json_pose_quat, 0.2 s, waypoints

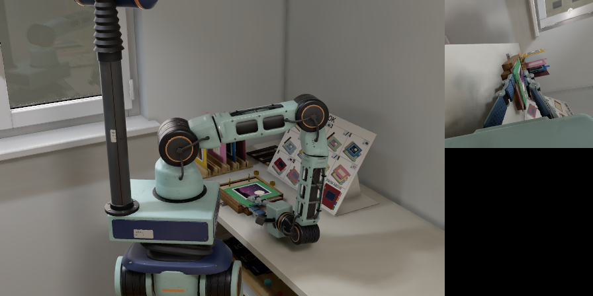R 305 -199 51, 84 53 -13, 10 7 99, 24. Base. Camera -1437 -246 954, 92 8 -37, 8 -100 -1
{"arm": {"position": [0.305, -0.199, 0.051], "rotation": [0.320, 0.358, 0.660, 0.578], "gripper": 0.024}, "base": [0.000, 0.000, 0.000]}

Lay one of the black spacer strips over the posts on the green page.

{"arm": {"position": [0.295, -0.205, 0.044]}}
